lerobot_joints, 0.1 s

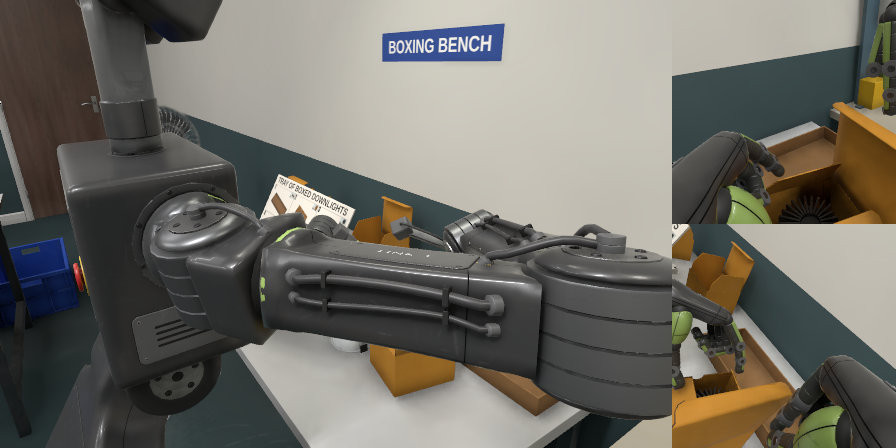R joints 102 63 -113 124 63 -33 47, 447 -146 216, 5 24 -97, 84 52 17, 0, tips 15 39 124, 17 50 125, 6 44 71, -10 41 63, -21 40 57. L joints 28 29 -47 115 29 -51 55, 458 -17 142, 5 -60 -80, -95 21 -22, 47, tips 14 -4 124, 15 -89 126, 6 -43 74, -10 -40 66, -21 -39 59. Torso joints 450. Base. Camera -61 -613 613, 48 80 -36, 85 -53 -3
{"right_j1.pos": 101.7, "right_j2.pos": 63.4, "right_j3.pos": -112.8, "right_j4.pos": 124.4, "right_j5.pos": 62.7, "right_j6.pos": -33.1, "right_j7.pos": 46.7, "right_grip.pos": 0, "right_thumb_x.pos": 14.9, "right_thumb_y.pos": 39.1, "right_thumb_z.pos": 124.5, "right_index_x.pos": 17.3, "right_index_y.pos": 50.4, "right_index_z.pos": 125.4, "right_middle_x.pos": 6.2, "right_middle_y.pos": 43.6, "right_middle_z.pos": 71.1, "right_ring_x.pos": -9.9, "right_ring_y.pos": 40.7, "right_ring_z.pos": 63.4, "right_little_x.pos": -21.0, "right_little_y.pos": 39.7, "right_little_z.pos": 57.5, "left_j1.pos": 27.5, "left_j2.pos": 29.1, "left_j3.pos": -46.8, "left_j4.pos": 115.3, "left_j5.pos": 29.1, "left_j6.pos": -50.6, "left_j7.pos": 54.6, "left_grip.pos": 49, "left_thumb_x.pos": 13.9, "left_thumb_y.pos": -4.5, "left_thumb_z.pos": 124.3, "left_index_x.pos": 15.0, "left_index_y.pos": -89.2, "left_index_z.pos": 125.8, "left_middle_x.pos": 6.4, "left_middle_y.pos": -43.5, "left_middle_z.pos": 74.3, "left_ring_x.pos": -9.8, "left_ring_y.pos": -40.1, "left_ring_z.pos": 66.3, "left_little_x.pos": -20.8, "left_little_y.pos": -38.9, "left_little_z.pos": 59.4, "t1.pos": 450.5, "forward.pos": 0.0, "left.pos": 0.0, "turn_left.pos": 0.0}

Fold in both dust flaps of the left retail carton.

{"right_j1.pos": 98.8, "right_j2.pos": 61.6, "right_j3.pos": -112.1, "right_j4.pos": 123.8, "right_j5.pos": 58.0, "right_j6.pos": -32.7, "right_j7.pos": 50.5, "right_grip.pos": 0, "right_thumb_x.pos": 15.9, "right_thumb_y.pos": 43.7, "right_thumb_z.pos": 123.1, "right_index_x.pos": 17.9, "right_index_y.pos": 45.8, "right_index_z.pos": 124.5, "right_middle_x.pos": 6.2, "right_middle_y.pos": 43.6, "right_middle_z.pos": 69.1, "right_ring_x.pos": -10.0, "right_ring_y.pos": 40.7, "right_ring_z.pos": 61.3, "right_little_x.pos": -21.1, "right_little_y.pos": 39.7, "right_little_z.pos": 55.5, "left_j1.pos": 31.1, "left_j2.pos": 28.5, "left_j3.pos": -48.2, "left_j4.pos": 111.8, "left_j5.pos": 35.5, "left_j6.pos": -54.8, "left_j7.pos": 55.4, "left_grip.pos": 48, "left_thumb_x.pos": 15.0, "left_thumb_y.pos": -4.8, "left_thumb_z.pos": 124.1, "left_index_x.pos": 15.0, "left_index_y.pos": -89.1, "left_index_z.pos": 125.8, "left_middle_x.pos": 6.4, "left_middle_y.pos": -43.5, "left_middle_z.pos": 74.4, "left_ring_x.pos": -9.9, "left_ring_y.pos": -40.2, "left_ring_z.pos": 66.5, "left_little_x.pos": -20.9, "left_little_y.pos": -38.9, "left_little_z.pos": 59.1, "t1.pos": 451.0, "forward.pos": 0.0, "left.pos": 0.2, "turn_left.pos": 0.0}
